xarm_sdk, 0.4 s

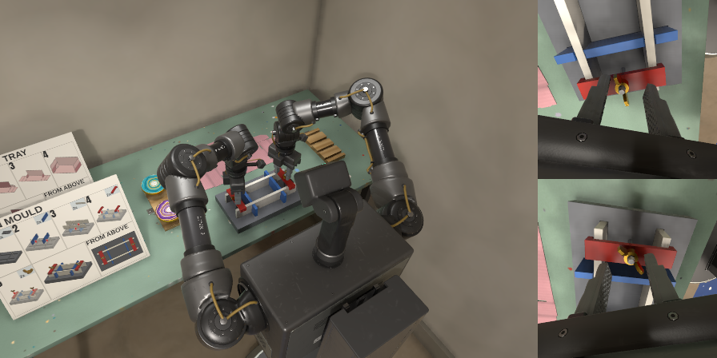R 537 -229 102, 0 -1 -100, -94 -34 0, 40. L 530 -35 102, 0 0 -100, -90 43 0, 40. Base. Camera -260 383 1197, 55 -38 -75, -54 -84 3
right.set_servo_cartesian([536.8, -228.8, 101.9, -179.9, -0.4, -70.3])
right.set_gripper_position(307)
left.set_servo_cartesian([530.0, -35.1, 101.5, 179.8, -0.1, -115.5])
left.set_gripper_position(307)
base.move(0.0, 0.0, 0.0)

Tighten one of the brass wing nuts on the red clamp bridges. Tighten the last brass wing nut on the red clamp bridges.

right.set_servo_cartesian([532.8, -236.4, 93.0, -180.1, 0.2, -70.2])
right.set_gripper_position(230)
left.set_servo_cartesian([537.2, -32.8, 93.4, 179.7, 0.0, -115.5])
left.set_gripper_position(230)
base.move(-0.1, 0.0, 0.0)
